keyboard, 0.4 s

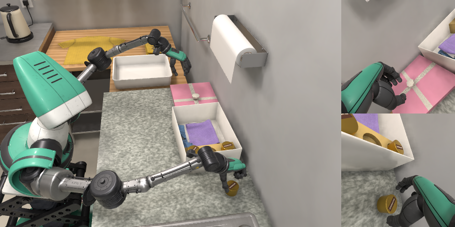R 236 835 609, 28 94 -20, 67 -4 74, 68, tips 15 5 125, 24 89 126, 6 88 125, -10 40 66, -22 39 60. L 54 704 1162, 13 99 -1, -99 13 8, 29, tips 15 -25 124, 21 -68 126, 4 -69 126, -13 -69 121, -28 -71 109. Base. Camera 890, 0 64 77, 100 0 0

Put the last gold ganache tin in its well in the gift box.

R> f20 q2 L> x1
